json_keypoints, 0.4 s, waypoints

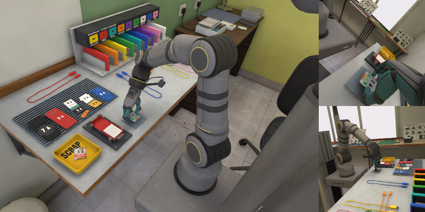R 354 -21 14, -9 0 -100, -2 100 0, 19, tips 14 16 91, 14 60 92, 5 37 58. Base. Camera 10 416 586, 35 -65 -67, -82 -56 11
{"arm": {"points": [364.7, -21.2, 133.5, 354.2, -40.6, 14.0, 353.3, -1.1, 14.1], "thumb": [13.6, 16.3, 91.2], "index": [14.0, 59.7, 92.1], "middle": [5.3, 36.9, 57.9]}, "base": [0.0, 0.0, 0.000]}

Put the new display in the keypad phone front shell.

{"arm": {"points": [381.7, 11.9, 154.4, 370.5, -0.2, 34.9, 370.2, 24.3, 35.0], "thumb": [13.7, 23.8, 89.1], "index": [15.0, 51.8, 89.2], "middle": [5.3, 36.9, 54.7]}, "base": [-0.1, 0.3, 0.001]}
